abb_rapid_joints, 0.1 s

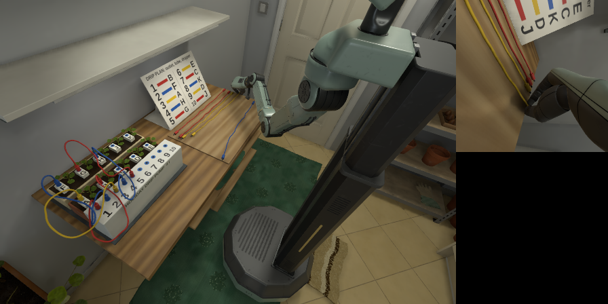R joints 52 30 77 18 -56 -65, 573 -567 829, 9 -57 -82, 99 0 10, 0, tips 20 44 149, 22 68 150, 8 53 90, -13 48 80. Torso joints 569. Base. Camera 80 674 1613, 27 -64 -72, -88 -47 9
MoveAbsJ [52.3,29.8,77.4,17.7,-56.2,-65.4], vmax, fine, tool0;
g_MoveTo 0.0;
Set_thumb [19.7,44.4,149.1];
Set_index [21.6,67.8,150.5];
Set_middle [8.0,52.8,89.5];
Set_ring [-13.4,48.1,80.1];
Set_torso [569.5];
Set_base [0.0,0.0,0.0];

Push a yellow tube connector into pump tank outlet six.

MoveAbsJ [53.4,32.0,73.5,19.1,-55.0,-67.2], vmax, fine, tool0;
g_MoveTo 0.1;
Set_thumb [19.1,43.7,148.8];
Set_index [21.6,68.8,150.5];
Set_middle [8.0,52.9,89.5];
Set_ring [-13.4,48.0,80.2];
Set_base [-0.1,0.0,0.0];
